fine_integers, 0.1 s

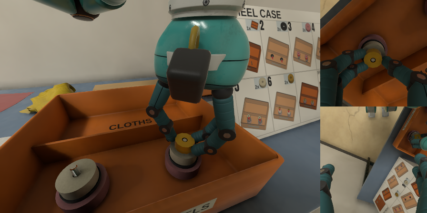R 293 -83 343, 0 0 -100, 0 100 0, 126, tips 0 -75 146, 12 74 147, -12 74 147. L 294 132 70, 3 2 -100, -40 91 1, 22, tips 0 21 146, 12 -20 147, -12 -15 146. Base. Head 45 30. Camera 172 64 201, 61 61 -50, 71 -71 0
29327,-8267,34269,-23,-31408,14,12610,0,-7488,14559,1151,7363,14674,-1152,7363,14674,29371,13228,7001,-6410,30369,252,2180,0,2101,14571,1152,-2029,14716,-1151,-1549,14631,0,0,0,7859,5232

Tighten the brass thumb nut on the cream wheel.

29320,-8272,34267,-23,-31408,13,12610,0,-7487,14559,1152,7360,14675,-1151,7360,14675,29335,13249,6944,-6368,30378,268,2755,0,2401,14571,1152,-2429,14716,-1151,-1949,14631,1,-1,0,7860,5229
